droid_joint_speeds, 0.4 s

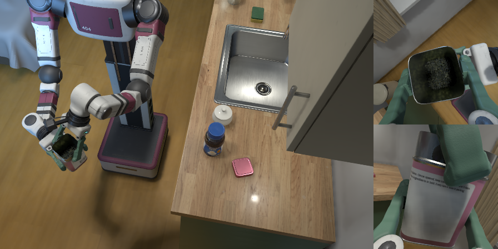R joints 35 -2 52 -82 51 -98, 594 40 1129, 48 88 4, 88 -48 0, 82. L joints 58 10 78 -152 101 -3, 594 35 1188, 45 -33 -83, -48 -87 9, 79. Torso joints 897. Camera 1024 475 2162, -52 -6 -85, -18 98 3

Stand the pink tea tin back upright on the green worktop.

[0.00, 0.00, 0.00, 0.00, 0.00, 0.00, 0.02, 0.00, 0.00, 0.00, 0.00, 0.00, 0.00, 0.31, 0.000]
